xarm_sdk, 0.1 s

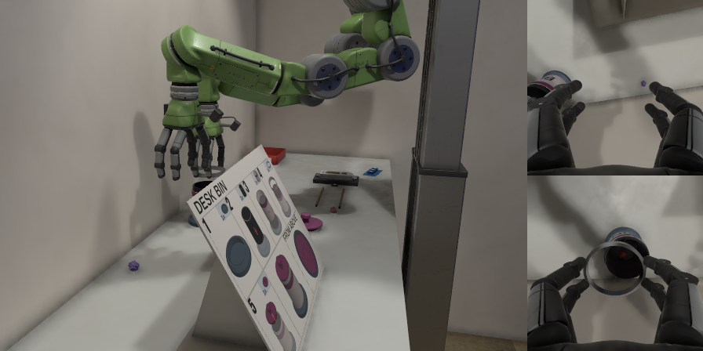R 489 134 145, 0 -1 -100, 0 100 -1, 80, tips 19 -48 147, 18 47 147, -18 47 147, -18 -49 147. L 456 389 211, 4 0 -100, 20 98 0, 96, tips 19 56 147, 18 -56 147, -18 -55 147, -18 56 147. Base. Camera 61 1347 465, 21 -94 -26, -97 -22 2
right.set_servo_cartesian([489.4, 134.4, 145.4, -179.7, -0.2, -180.0])
right.set_gripper_position(537)
right.move_thumb(19.2, -48.4, 146.8)
right.move_index(18.4, 47.3, 146.7)
right.move_middle(-18.4, 47.3, 146.6)
right.move_ring(-18.4, -48.6, 146.5)
left.set_servo_cartesian([456.4, 388.8, 211.0, 179.9, 2.1, 168.2])
left.set_gripper_position(646)
left.move_thumb(18.9, 56.2, 146.5)
left.move_index(18.4, -55.7, 146.9)
left.move_middle(-18.4, -55.2, 146.9)
left.move_ring(-18.4, 56.0, 146.9)
base.move(0.0, 0.0, 0.0)

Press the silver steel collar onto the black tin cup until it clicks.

right.set_servo_cartesian([485.2, 155.6, 133.4, -180.2, 0.0, -180.0])
right.set_gripper_position(439)
right.move_thumb(18.8, -29.7, 145.0)
right.move_index(18.4, 18.4, 142.6)
right.move_middle(-18.4, 18.5, 142.7)
right.move_ring(-18.4, -18.3, 142.6)
left.set_servo_cartesian([456.4, 388.8, 210.9, 179.9, 2.1, 168.2])
left.set_gripper_position(649)
left.move_thumb(18.8, 56.4, 146.5)
left.move_index(18.4, -56.0, 146.9)
left.move_middle(-18.4, -55.6, 146.8)
left.move_ring(-18.4, 56.4, 146.9)
base.move(0.0, -0.1, 0.0)
